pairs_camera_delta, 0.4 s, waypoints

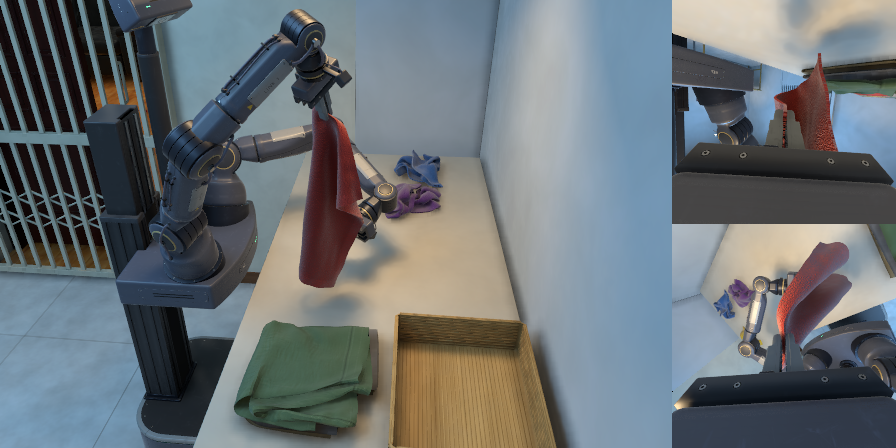R -24 -252 1267, 18 53 83, -57 74 -35, 5. L -14 60 1533, -70 61 -37, 67 38 -64, 3. Base. Camera 973, -1 -85 -52

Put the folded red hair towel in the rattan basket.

R: position x=-4 y=+2 z=-5 rotation rx=-0.4 ry=+2.8 rz=+8.3 grip=-2 | L: position x=-3 y=-82 z=+6 rotation rx=+6.5 ry=-5.0 rz=-9.7 grip=-3 | base forward=+0 left=+0 turn_left=+0.0
